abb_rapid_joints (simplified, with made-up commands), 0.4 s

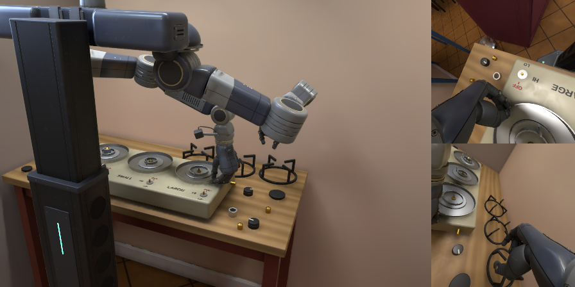R joints 84 71 -87 79 105 -74 -70, 439 -400 184, 0 -1 -100, 51 86 0, 23, tips 15 21 124, 15 73 125, 6 43 74, -10 40 66, -22 39 60. L joints -47 78 -106 43 96 -65 -30, 266 -262 92, 27 45 -85, 42 74 52, 0, tips 15 -38 124, 24 -52 125, 6 -51 125, -11 -43 56, -22 -42 51. Torso joints 668. Base. Camera -706 -613 637, 87 32 -37, 36 -93 3
T_ROB_R: MoveAbsJ [83.7,71.0,-86.6,79.1,104.7,-74.5,-69.7], v10, fine, tool0;
T_ROB_R: g_MoveTo 22.6;
T_ROB_R: Set_thumb [14.5,20.6,123.9];
T_ROB_R: Set_index [14.7,73.4,125.0];
T_ROB_R: Set_middle [6.1,43.1,74.2];
T_ROB_R: Set_ring [-9.7,40.2,65.8];
T_ROB_R: Set_little [-21.5,39.4,59.7];
T_ROB_L: MoveAbsJ [-47.3,78.1,-106.3,42.8,96.0,-65.0,-30.0], v10, fine, tool0;
T_ROB_L: g_MoveTo 0.0;
T_ROB_L: Set_thumb [15.3,-38.3,124.3];
T_ROB_L: Set_index [24.3,-52.4,125.4];
T_ROB_L: Set_middle [6.1,-51.5,125.1];
T_ROB_L: Set_ring [-10.5,-42.8,56.1];
T_ROB_L: Set_little [-22.1,-41.8,51.0];
Set_torso [667.6];
Set_base [0.0,0.0,0.0];

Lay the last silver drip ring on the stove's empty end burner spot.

T_ROB_R: MoveAbsJ [83.7,71.0,-86.7,79.1,104.6,-74.5,-69.6], v10, fine, tool0;
T_ROB_R: g_MoveTo 22.5;
T_ROB_R: Set_thumb [14.6,20.5,123.9];
T_ROB_R: Set_index [14.5,73.0,125.0];
T_ROB_R: Set_middle [5.7,43.6,74.2];
T_ROB_R: Set_ring [-9.8,41.0,65.6];
T_ROB_R: Set_little [-21.3,39.4,59.8];
T_ROB_L: MoveAbsJ [-45.1,80.7,-105.3,46.7,95.7,-67.3,-27.9], v80, fine, tool0;
T_ROB_L: g_MoveTo 18.0;
T_ROB_L: Set_thumb [15.2,-25.7,124.4];
T_ROB_L: Set_index [24.4,-66.9,125.5];
T_ROB_L: Set_middle [6.7,-67.1,125.3];
T_ROB_L: Set_ring [-10.5,-40.8,59.1];
T_ROB_L: Set_little [-21.1,-39.8,53.0];
Set_base [0.0,0.1,0.0];
